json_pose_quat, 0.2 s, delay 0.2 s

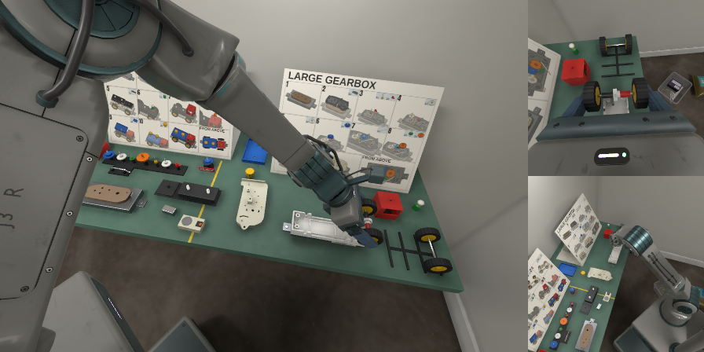R 643 -132 90, 40 -60 -69, -83 -56 0, 93. Camera 266 -129 550, 51 42 -75, 67 -74 5
{"arm": {"position": [0.643, -0.132, 0.090], "rotation": [0.186, 0.811, -0.433, 0.346], "gripper": 0.093}}

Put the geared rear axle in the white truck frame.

{"arm": {"position": [0.589, -0.044, 0.084], "rotation": [0.188, 0.809, -0.437, 0.345], "gripper": 0.083}}
